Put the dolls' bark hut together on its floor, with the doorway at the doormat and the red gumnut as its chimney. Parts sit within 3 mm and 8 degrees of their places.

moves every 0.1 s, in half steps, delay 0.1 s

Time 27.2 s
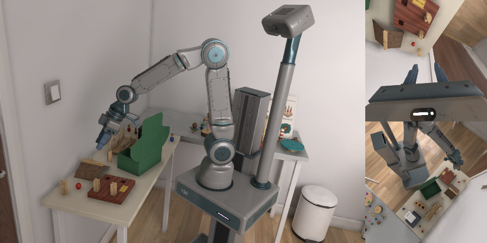C521 R433629493455588489525500403042e535534504

R464504487500564500500e468508466
R453536494500566500500e438516450
R449558501500568500500
R448566508499570502500
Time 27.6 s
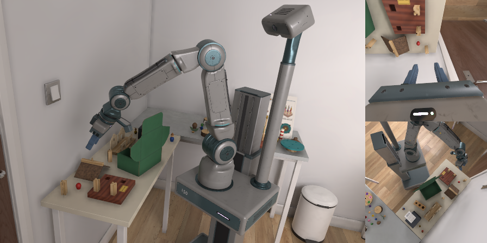C521 R426632491454588510480500402042e530535497

R449568510501570503500
R450568509501570503500
R450570509502570501500
R447572509502570501500
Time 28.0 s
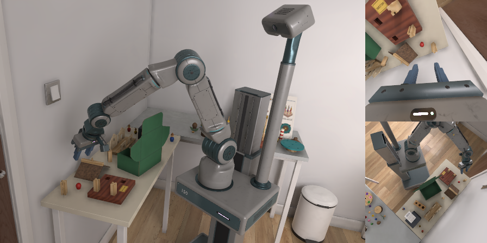C521 R415645493463588531436500423042e513544482

R447574509501570503500
R447574509501570503500
R447572509502566501500
R448568508500558500500
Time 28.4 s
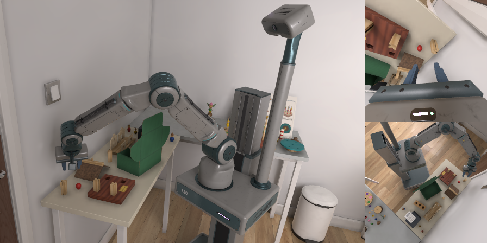C521 R404660495482587546407500464042e493563468

R458556506499548502500
R472536505499532502500
R486520501500516500500
R494508499500506500500
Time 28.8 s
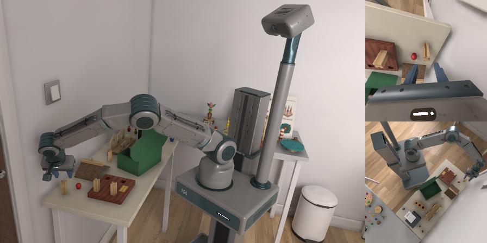C521 R396670496497587550400500493042e479582466

hold
hold
hold
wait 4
R501510503502498501500
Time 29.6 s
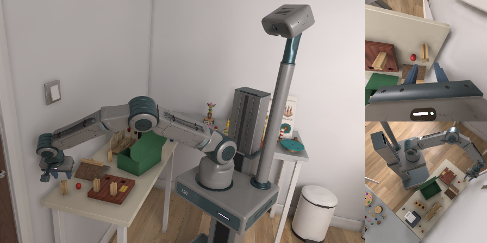C521 R396671496497587550400500494042e478584466

R503522504
R502540501502498501500
R500546500500498500500
R500540500500498500500
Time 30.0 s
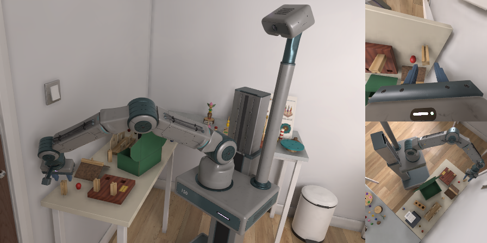C521 R396675496496586551400500493042e477585465

R500522500
R500510500
hold
R500500500
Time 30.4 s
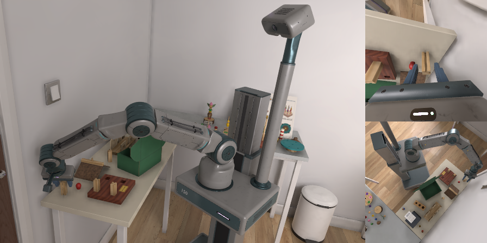C521 R396681496496586551400500492042e476589464

R500498500500500500460
R500500500500500500460
R500500500500500500475
hold
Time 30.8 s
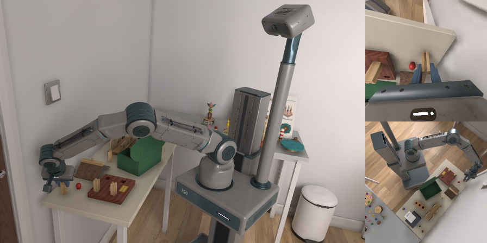C521 R396681496496586551400500492019e476589464

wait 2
R504488502
R510472503
R526446510
R548430517500502500500
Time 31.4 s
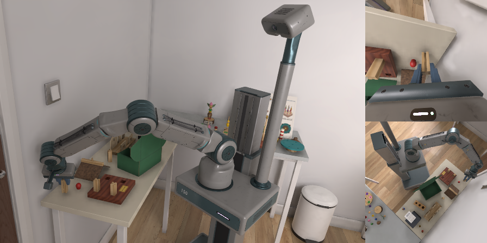C521 R397677497496586551400500492019e477586464

R570418527500508500500
R586418531501514498500
R599432536501518498500
R609450542501518498500
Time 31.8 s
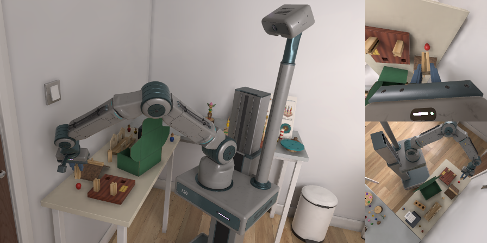C521 R412661502498586551400499498019e488570465

R617480544500520500500e564436517
R617506544500520500500
R611536543501520498500
R603552541501518498500
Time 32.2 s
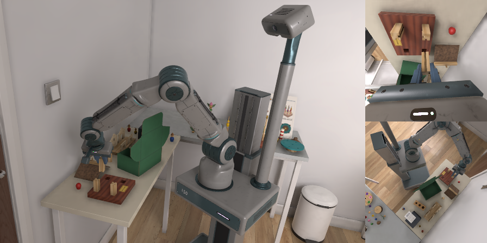C521 R436659511505586550401499512019e501557467

R585560533499516497500
R566554525498512499500
R543540517500508500500
R525524509
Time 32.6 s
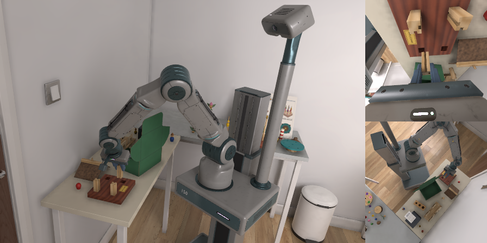C521 R452670517511586549402500521019e503556467

R510510503500502500500
hold
hold
hold
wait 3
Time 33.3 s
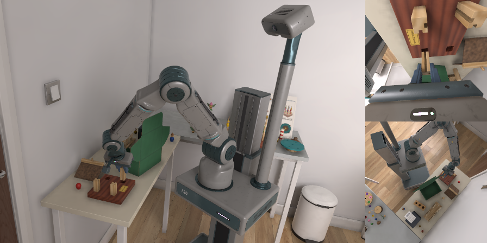C521 R454672518511586549403500523019e502557466

R500502500
R500506500501502498500
R502510501
R500512500500502500500
R500512500
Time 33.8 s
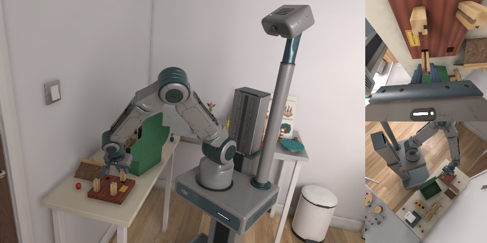C521 R454674518512586549403500524019e501558466

R500512500
R502512501
R502512501
R500512500
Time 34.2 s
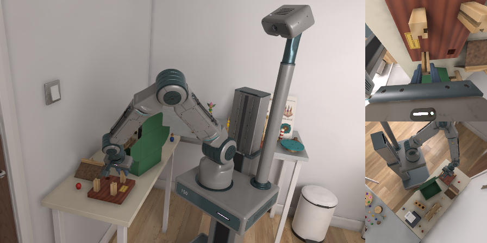C521 R454676518512586549403500524019e500559465

R500512500
R500510500
hold
hold
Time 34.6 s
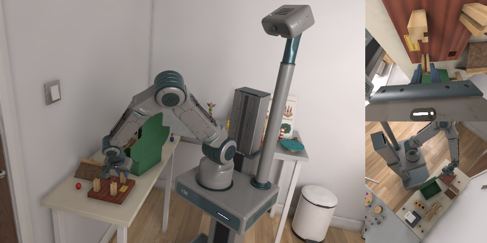C521 R454678518512586549403500524019e499561464

R500502500500500500513
R500500500
hold
hold
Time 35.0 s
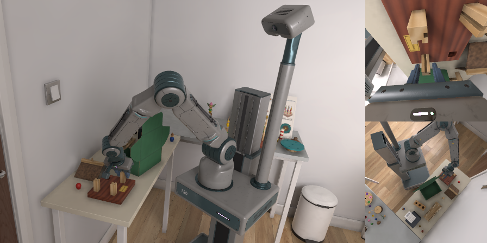C521 R454678518512586549403500524032e499561464

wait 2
R500488500
R498472499500500500510
R491446495500498500500
R477426492500494500500
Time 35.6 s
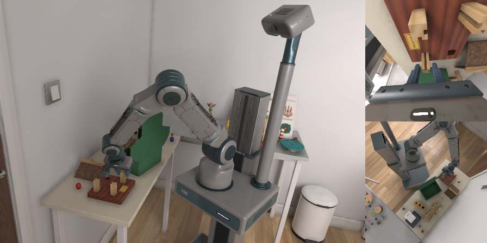C521 R454676518512586549403500524034e500559465

R448420492497486501500
R420428499496478500500
R409452532496474500500e478492545
R413476566496472500500
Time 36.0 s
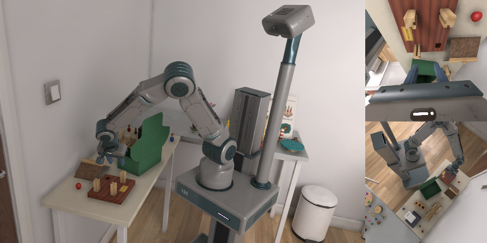C521 R444661517507587548401500515042e505553470

R429500596495470502500
R447516608495468502500
R465526613496468500500
R475532616496468500500
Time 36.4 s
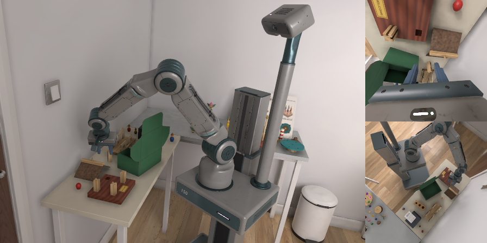C521 R429659533498589546400500494042e497554481

R483536614496470500500
R492538610496472500500
R498534595496476500500
R502530574497482501500
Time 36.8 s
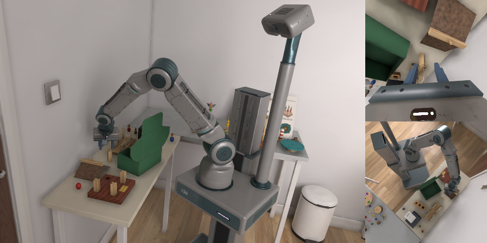C521 R426666557489590541404501473042e490556498

R503520548497490501500
R503512524500494500500
R500502509500498500500
R501500503
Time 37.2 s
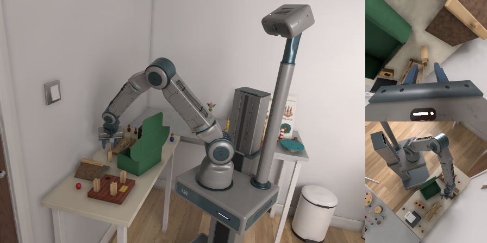C521 R426671568486591539407500465042e488558508

hold
R500500500
hold
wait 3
R502512501
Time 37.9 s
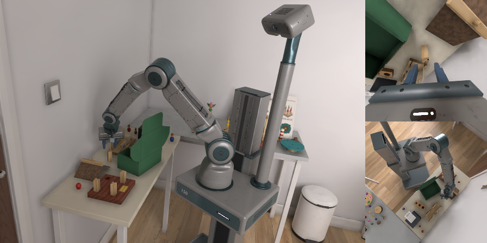C521 R426671568486591539407500464042e488558509

R502524501
R502542501
R502548501
R500540500
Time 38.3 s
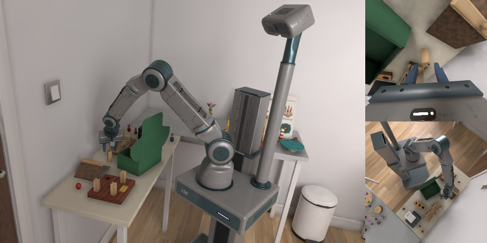C521 R426677569486591539407500464042e486560509

R500524500
R501510498
hold
hold
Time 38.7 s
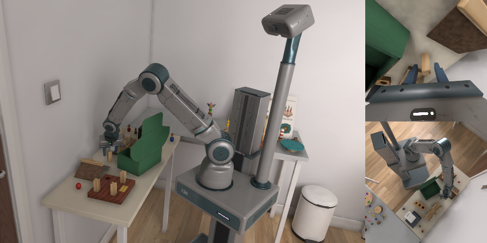C521 R426681569486591539407500465042e482563509

R500500500500500500460
R500500500500500500460
R500500500500500500460
hold
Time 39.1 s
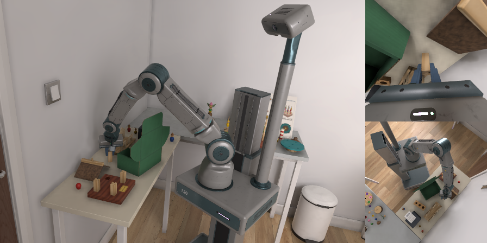C521 R426681569486591539406500465019e482564509

hold
R500500500
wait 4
R500488500500496500500
R498470499500488500500
R495446497500468500500
R492428493500450500500
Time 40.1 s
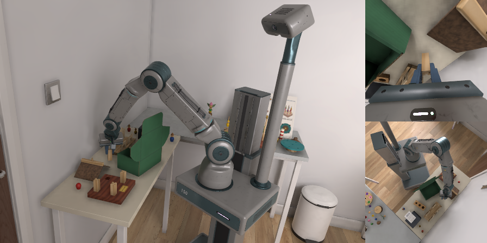C521 R426678568483591538409501459019e484562510

R489416487500436500500
R487414482500430500500
R483418472500428500500
R483422465500428500500
